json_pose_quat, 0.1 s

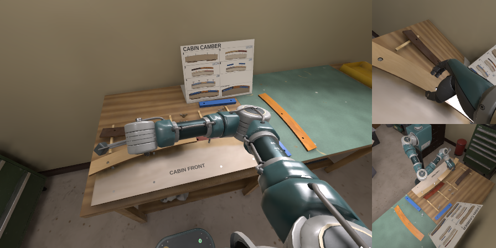R 448 68 90, 0 0 -100, 99 12 0, 46, tips 15 14 124, 25 75 125, 6 75 125, -10 43 56, -22 42 51. Base. Head -13 50. Camera 129 -19 568, 63 -15 -76, -23 -97 0
{"arm": {"position": [0.448, 0.068, 0.090], "rotation": [0.003, 0.664, 0.748, 0.000], "gripper": 0.046, "thumb": [0.015, 0.014, 0.124], "index": [0.025, 0.075, 0.125], "middle": [0.006, 0.075, 0.125], "ring": [-0.010, 0.043, 0.056], "little": [-0.022, 0.042, 0.051]}, "base": [0.000, 0.000, 0.000], "head": [-0.228, 0.868]}

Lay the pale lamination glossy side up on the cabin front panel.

{"arm": {"position": [0.448, 0.067, 0.087], "rotation": [0.002, 0.664, 0.748, 0.002], "gripper": 0.031, "thumb": [0.017, 0.038, 0.120], "index": [0.023, 0.063, 0.123], "middle": [0.006, 0.064, 0.122], "ring": [-0.011, 0.043, 0.055], "little": [-0.021, 0.041, 0.052]}}
